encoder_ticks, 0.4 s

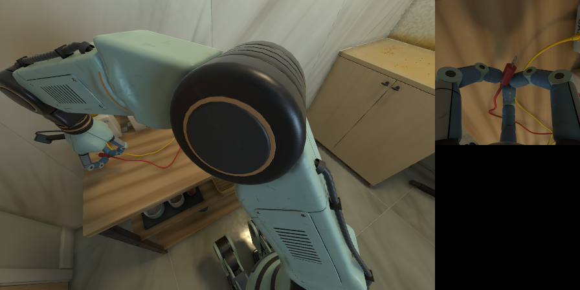R joints -42 19 75 -14 67 86, 477 348 69, 15 5 -99, 74 -67 8, 7, tips 0 -16 132, 7 7 130, -7 7 129. Torso joints 22. Base. Camera 91 176 460, 56 -28 -78, -44 -90 0
1575,2263,2901,1893,2812,3029,7,0,-16,132,7,7,130,-7,7,129,22,0,0,2048

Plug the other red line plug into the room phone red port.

1621,2207,2986,1878,2718,3193,0,0,-7,126,1,0,124,-1,1,124,22,0,0,2048
